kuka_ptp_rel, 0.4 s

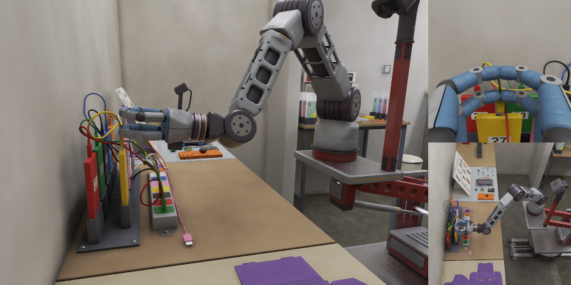R joints -34 48 94 38 -65 67, 1056 339 223, 99 0 11, 0 -100 1, 0, tips 19 -6 131, 18 5 132, -18 8 130, -18 -7 130. Torso joints 336. Base. Camera 1008 977 310, -23 -95 -21, -97 23 0

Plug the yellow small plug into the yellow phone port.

PTP_REL {A1 0.03, A2 0.05, A3 -0.06, A4 -0.03, A5 0.02, A6 0.01}
GRIP(0.4)
